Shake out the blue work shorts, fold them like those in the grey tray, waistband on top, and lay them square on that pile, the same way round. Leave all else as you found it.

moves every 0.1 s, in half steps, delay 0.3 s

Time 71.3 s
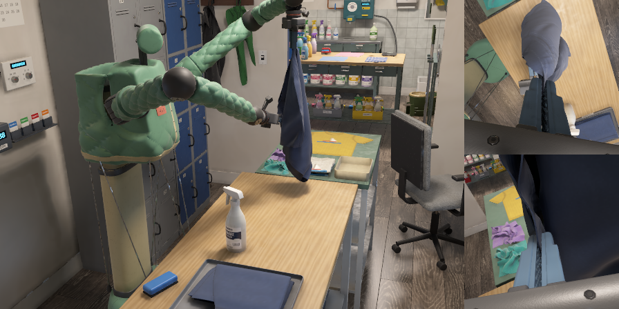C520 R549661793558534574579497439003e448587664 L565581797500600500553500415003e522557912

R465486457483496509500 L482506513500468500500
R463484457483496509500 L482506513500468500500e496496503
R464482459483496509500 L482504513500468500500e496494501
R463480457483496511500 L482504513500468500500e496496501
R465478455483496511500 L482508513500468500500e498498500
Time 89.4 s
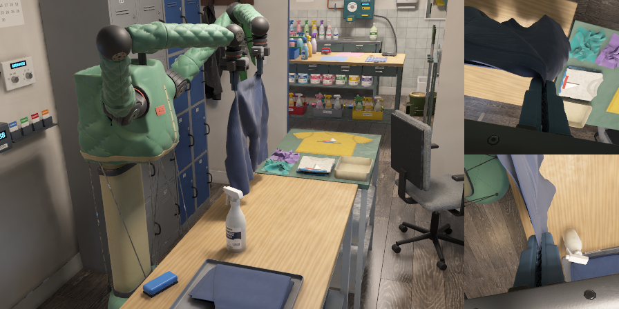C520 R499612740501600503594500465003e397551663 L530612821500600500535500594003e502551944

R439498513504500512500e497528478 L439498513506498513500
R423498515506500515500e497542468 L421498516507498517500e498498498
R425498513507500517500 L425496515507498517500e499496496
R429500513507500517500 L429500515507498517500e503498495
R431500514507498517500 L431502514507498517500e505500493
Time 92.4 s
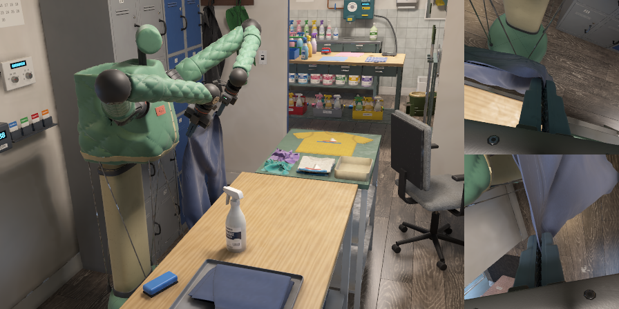C520 R448665750454587520581550470003e397584644 L478665831453587518525494597003e522572939

L502512500e511510490
hold
hold
R497496505 L499496504
hold
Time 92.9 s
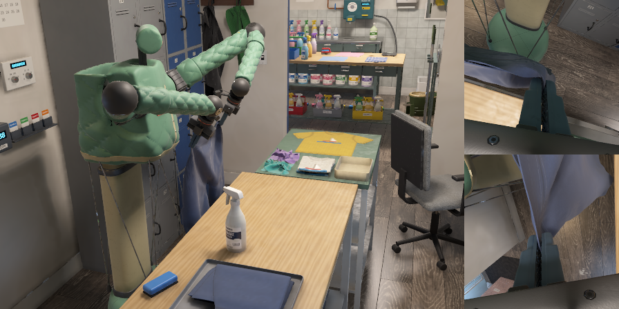C520 R451675748454587520581550470003e402592641 L481675830453587518524493597003e526577934

R502498502 L502498502
R503498504 L504498501
hold
hold
hold
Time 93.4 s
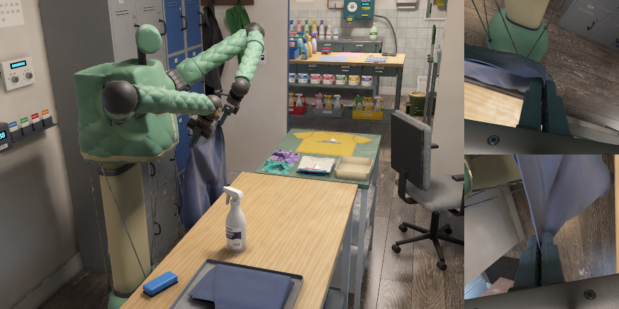C520 R450675749455587520581550470003e402592641 L481675830453587518524493597003e526577934

hold
hold
hold
hold
hold
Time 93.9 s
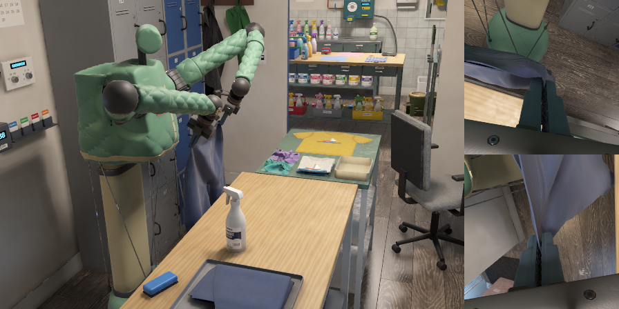C520 R450675749455587520581550470003e402592642 L481675830453587518524493597003e526577935

hold
hold
hold
hold
hold
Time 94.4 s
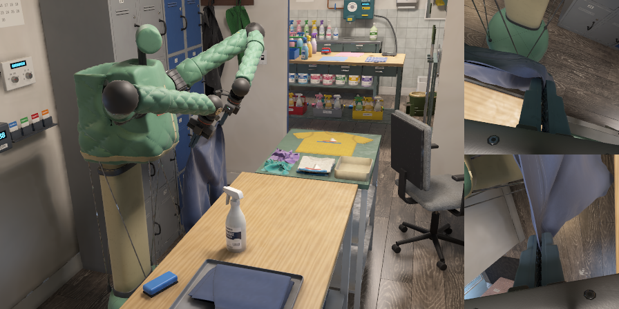C520 R451675749455587520581550470003e402592642 L481675830453587518524493597003e526577935

hold
hold
hold
hold
hold
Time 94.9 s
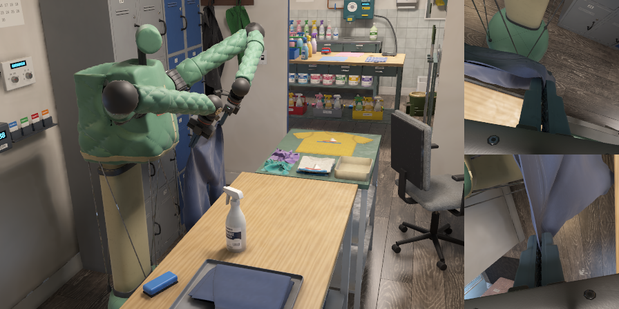C520 R451675749455587520581550470003e402592642 L481675830453587518524493597003e526577935

hold
hold
hold
hold
hold
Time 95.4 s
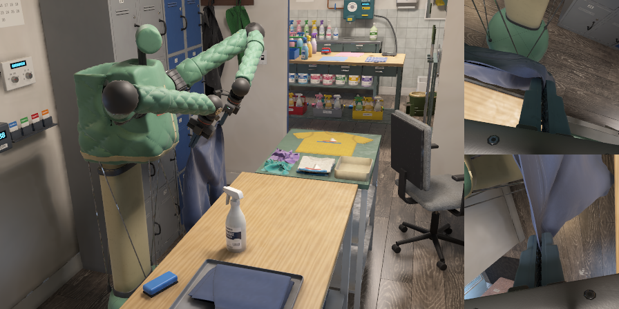C520 R451675749455587520581550470003e402592642 L481675830453587518524493597003e526577935

hold
hold
hold
hold
hold
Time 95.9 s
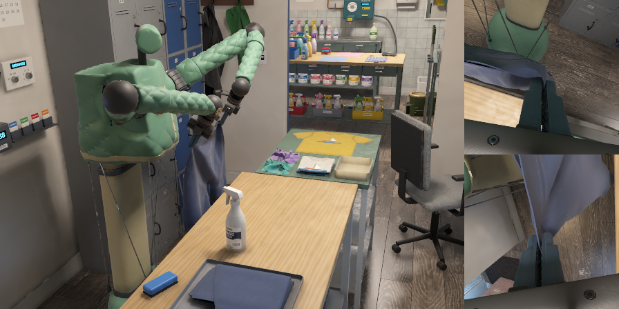C520 R451675749455587520581550470003e402592642 L481675830453587518524493597003e526577935

hold
hold
R510522497 L510524499502498500500
R521548493 L521548493502496500500e530548483
R529562490 L529562490502494500500e536570487
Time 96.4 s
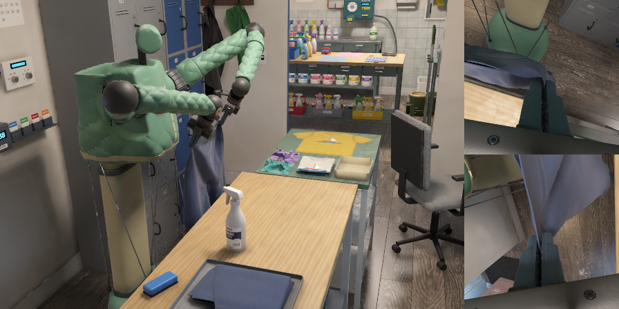C520 R451675749455587520581550470003e402592642 L481675830453587518524493597003e526577935

R531558489 L533560489e532564485
R531554491e536548497 L531556491502496498500
R531554491e536558495 L531554491504496497500
R530552487 L531550489504494497500
R532548487 L532548487502494498500
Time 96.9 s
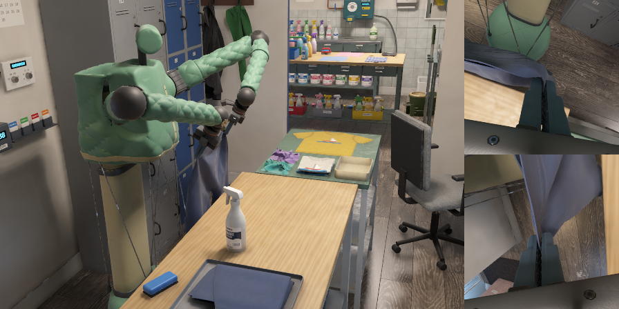C520 R457688747454586520581550470003e408597642 L488688827453586517521492597003e532587932

R536546487 L536548487502494498500e524562486
R539544488 L541546488502494498500e523570493
R543544488 L543546488502494498500e520554483
R544542485500500498500 L544542485502494498500e517532475
R544540483499500496500 L544540483501494496500e516524469
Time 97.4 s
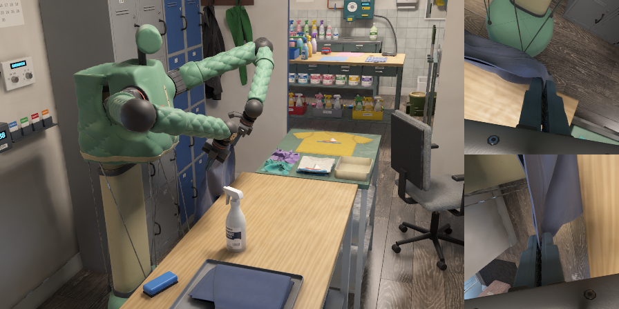C520 R466701743454587521581550470003e416607641 L497701824453587518516489598003e537596927

R546540481497500494500 L546540483501494494500e515524467
R548538483 L548538483501494494500e515524465
R552536482497500494500 L550536482501494494500e514522470
R554534482 L554534482501494494500e513522466
R554532480499500494500 L556532482501494494500e513522466
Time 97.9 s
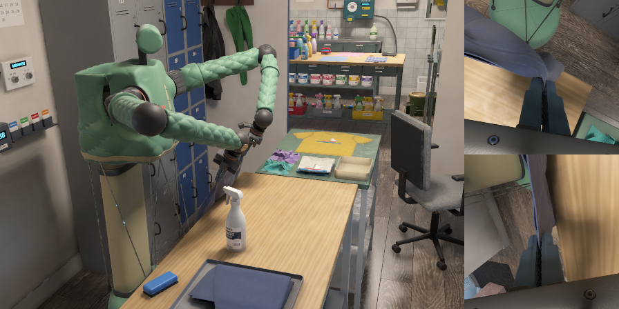C520 R478713739456588520582548469003e424611643 L509713820455588517511487599003e541605923

R554528482499500494500 L554528482501494492500e512520470
R554526482497500492500 L554528480501492492500e512518470
R556524480497500492500 L554524480501492492500e512530472
R556522480497500492500 L556522480501494492500e512554488
R558522479497500492500 L556522480499494492500
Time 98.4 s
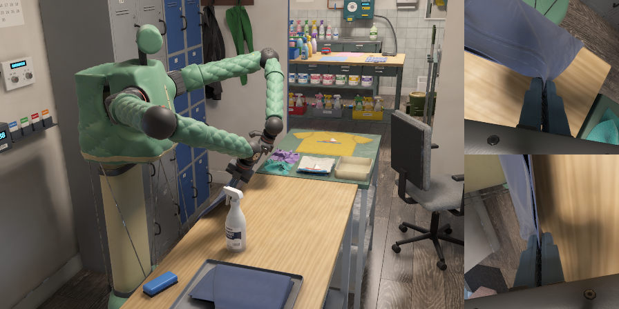C520 R493722734460590519584544469003e431615646 L523722814459590516505485599003e543609916

R558520479497500492500 L560522481499494490500
R560518479497500490500e537514519 L560520479499494490500
R560518479497500490500e539512520 L559520477499494490500
R557516477497500490500e537512521 L557518477499494490500
R559516477497500490500 L562516479498494488500e509516464
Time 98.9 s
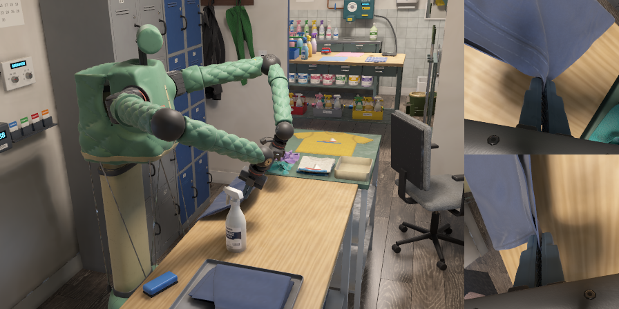C520 R508729728465592516587539468003e438618649 L539729809464592513498485599003e546617913

R562516479494500489500 L560516479498494488500e509514462
R562514479494500489500 L562514479498494488500e509516462
R560516479496500488500 L560516479498494488500e508520460
R560514479497500490500 L560514479498494488500e508524460
R559512477497500490500 L559512477499494490500e508524458
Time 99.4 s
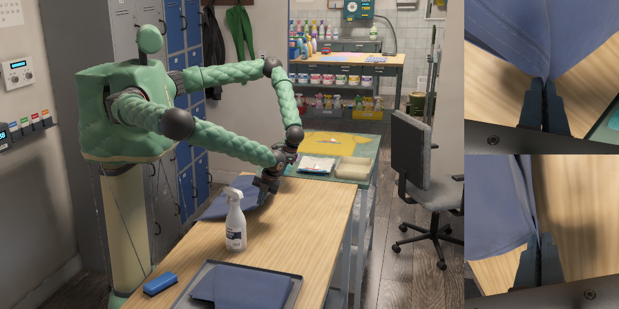C520 R524734722473595513589530467003e445619653 L554734803471595511492486599003e547619906

R560512479497500490500 L560512479497494490500e507522463
R559512477496500488500 L562510479496492488500e506520461
R562510479494500489500 L562510479496492488500e506524461
R562508479494500489500 L560510479496494488500e506524459
R560508479496500488500 L560510479496494488500
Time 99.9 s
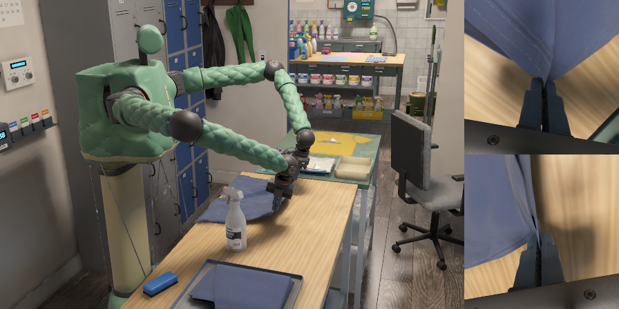C520 R540739716480597511591523467003e451622657 L570739797479597508485489598003e549622899

R559508477496500488500 L561508477498494488500
R561508477496500488500 L561508477498492488500
R561508477497502490500 L561508477496494488500e503530455
R561510477497500490500 L562510479496494488500e503532453
R562510481495500491500 L562510479497494490500e503536449
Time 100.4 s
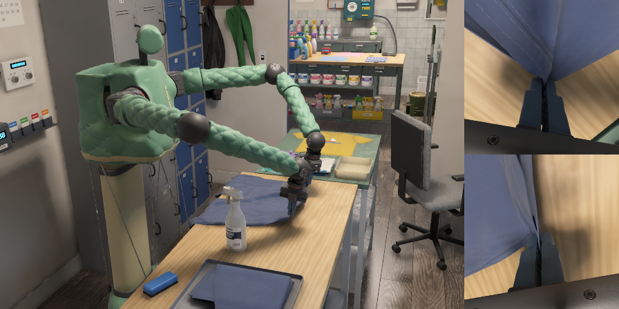C520 R556742710489599508593513466003e458626661 L586742791487599505479492597003e550624892

R560510479495500491500 L560512479497494492500e502540445
R560512479497500490500 L560512479497494492500
R559510477497500490500 L560512479497496490500
R560514479497500492500 L560516479497496492500
R556512480497500492500 L554512482497496492500
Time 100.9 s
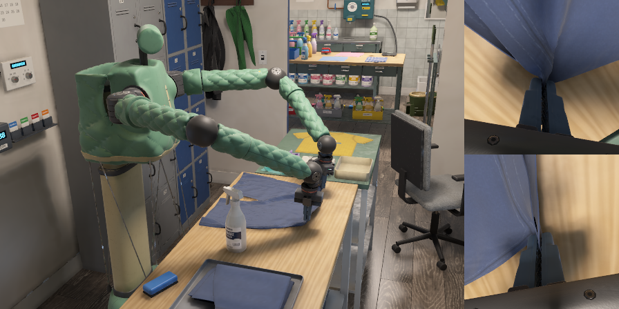C520 R572745704496600505594506465003e465630667 L603745785495600502473497596003e550629884

R535508489 L534508487
L512500496e498524462
hold
R496494501
hold
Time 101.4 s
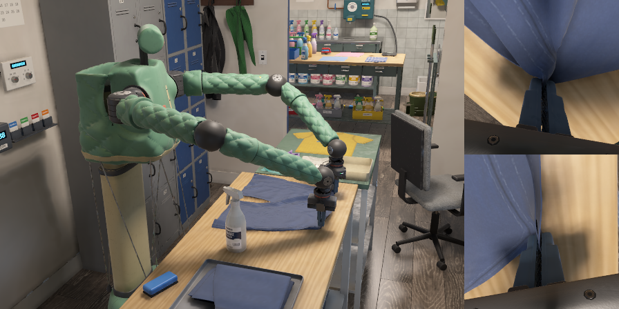C520 R585749699501600503594500466003e471636673 L616749780500600500470500596003e550636875

hold
hold
L500500500500500500540
L498498500500500500540
L496496503500500500540
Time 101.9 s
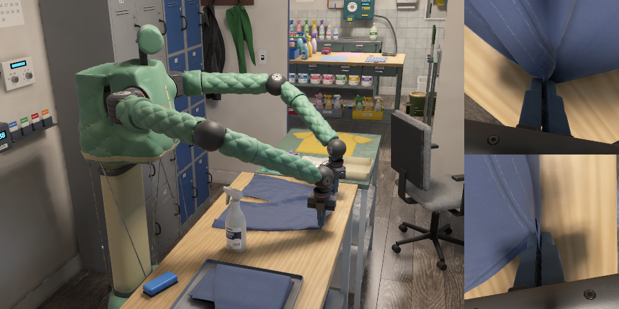C520 R585749699501600503594500466003e471636673 L615749780500600500471500596003e550635875

L496494503500500500520
hold
hold
L498496502
L498492502
